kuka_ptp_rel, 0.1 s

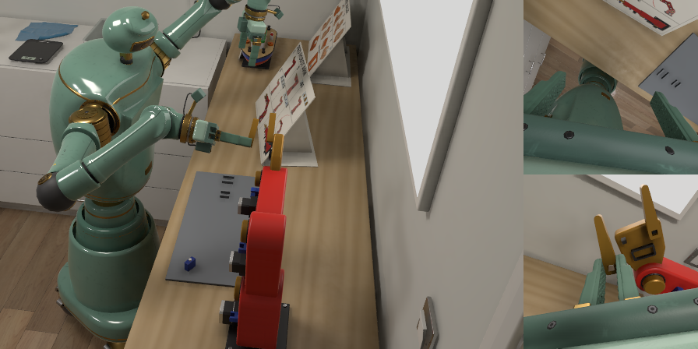R joints 107 82 -61 119 -136 58 -10, 571 -380 377, 98 11 -13, 17 -80 58, 15. L joints 149 32 -101 83 -104 147 -154, 440 176 342, -14 -2 -99, 48 -88 -5, 110. Torso joints 241. Base. Camera 808 -1513 1128, -14 80 -59, 97 21 6

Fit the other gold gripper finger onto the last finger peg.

R: PTP_REL {A1 -0.79, A2 -0.37, A3 -0.18, A4 -1.35, A5 -0.98, A6 -3.18, A7 -0.92}
R: GRIP(0.0)
